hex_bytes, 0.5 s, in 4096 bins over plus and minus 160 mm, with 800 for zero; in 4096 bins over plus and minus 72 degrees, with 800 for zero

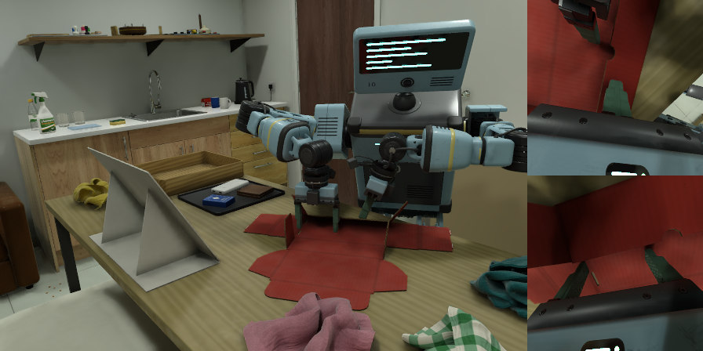R 125 460 1086, 0 100 -1, 93 0 -38, 94. L 256 434 1088, -34 93 12, 34 0 94, 0. Base. Camera 475, -2 27 96, 100 6 0

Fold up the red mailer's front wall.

80080080080080080023F800800800800800800FFF800800800
